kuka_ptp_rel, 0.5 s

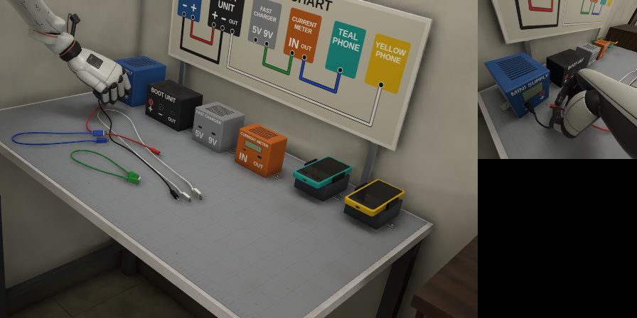R joints -60 47 79 -74 60 131, 576 571 34, 31 35 -88, 76 -65 0, 0, tips 25 52 155, 27 77 157, 9 62 97, -14 57 86, -30 57 78. Torso joints 460. Base. Camera 128 -1012 674, 45 78 -44, 89 -44 14

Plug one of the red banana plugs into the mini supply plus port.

PTP_REL {A1 -0.04, A2 -0.36, A3 0.22, A4 0.07, A5 0.13, A6 -0.17}
SET_thumb({thumb_x -0.9, thumb_y -1.8, thumb_z 0.4})
SET_index({index_x -1.1, index_y 1.8, index_z 0.5})
SET_middle({middle_x 0.1, middle_y 1.1, middle_z -5.8})
SET_ring({ring_x 0.3, ring_y 0.8, ring_z -5.2})
SET_little({little_x -0.8, little_y 1.9, little_z -4.6})
